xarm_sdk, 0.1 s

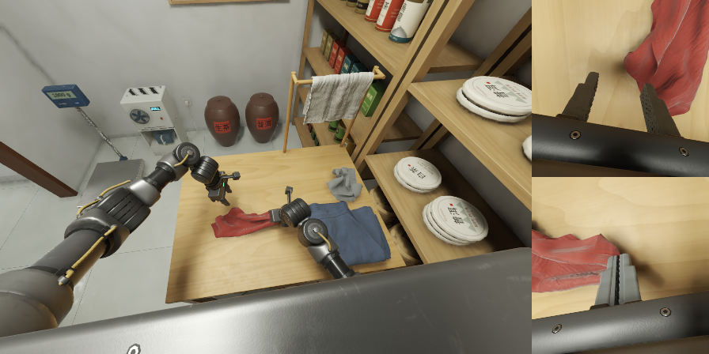R 454 -112 873, 40 15 -90, 8 -99 -13, 2. L 554 88 902, 2 -21 -98, -98 20 -7, 50. Base. Head -9 54. Camera 122 -11 1625, 58 -9 -81, -15 -99 0
right.set_servo_cartesian([454.3, -111.5, 873.0, -171.9, -24.2, 1.3])
right.set_gripper_position(13)
left.set_servo_cartesian([553.8, 87.8, 902.2, -176.0, -11.6, -102.4])
left.set_gripper_position(389)
base.move(0.0, 0.0, 0.0)
head.move(-8.5, 54.4)

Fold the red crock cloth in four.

right.set_servo_cartesian([454.2, -111.6, 873.1, -171.9, -24.1, 1.3])
right.set_gripper_position(0)
left.set_servo_cartesian([550.6, 87.2, 898.6, -175.3, -11.3, -102.6])
head.move(-8.6, 54.3)
